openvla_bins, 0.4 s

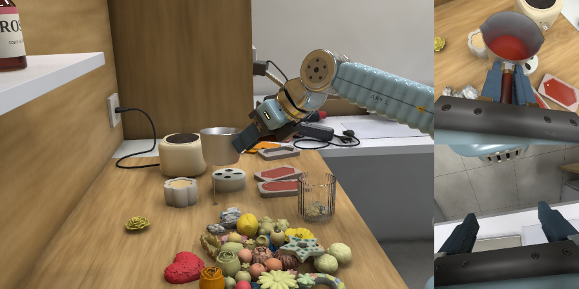R 681 -182 984, 5 95 30, -100 5 3, 94. L 54 -3 854, -60 53 61, 63 -16 76, 20. Camera 384, -5 -95 -30

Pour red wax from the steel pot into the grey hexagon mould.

128 128 128 128 128 128 255 160 112 191 114 162 155 0
